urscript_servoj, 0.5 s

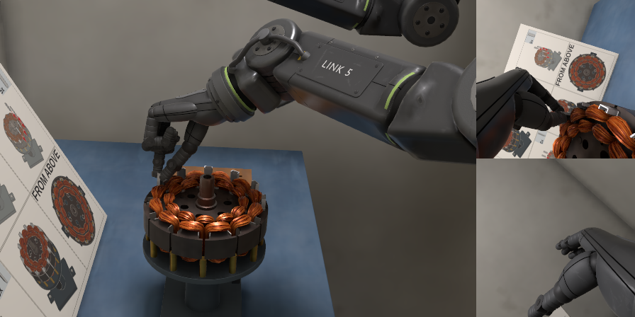R joints 4 0 -7 103 44 -14 50, 587 -84 390, 58 81 12, 81 -59 5, 81, tips 13 -10 103, 18 89 104, 3 90 105, -11 90 102, -24 88 86. L joints 18 44 -55 112 -7 -59 42, 481 187 177, 28 27 -92, -91 37 -17, 0, tips 12 -34 105, 14 -44 106, 5 -37 56, -8 -35 49, -18 -34 45. Torso joints 915. Base. Camera 363 899 572, 3 -89 -46, -100 -7 6
servoj([0.0771, -0.0018, -0.1284, 1.8042, 0.7679, -0.2456, 0.8798]) # right
rq_move(0) # right
set_thumb([0.013, -0.010, 0.103]) # right
set_index([0.018, 0.089, 0.104]) # right
set_middle([0.003, 0.090, 0.105]) # right
set_ring([-0.011, 0.090, 0.102]) # right
set_little([-0.024, 0.088, 0.086]) # right
servoj([0.3179, 0.7750, -0.9635, 1.9530, -0.1242, -1.0269, 0.7368]) # left
rq_move(255) # left
set_thumb([0.012, -0.034, 0.105]) # left
set_index([0.014, -0.044, 0.106]) # left
set_middle([0.005, -0.037, 0.056]) # left
set_ring([-0.008, -0.035, 0.049]) # left
set_little([-0.018, -0.034, 0.045]) # left
set_torso([0.915])
set_base([0.000, 0.000, 0.0000])

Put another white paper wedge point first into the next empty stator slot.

servoj([0.3080, 0.7763, -0.9634, 1.9416, -0.1342, -0.9987, 0.7453]) # left
rq_move(254) # left
set_thumb([0.012, -0.033, 0.105]) # left
set_index([0.014, -0.045, 0.106]) # left
set_ring([-0.008, -0.035, 0.050]) # left
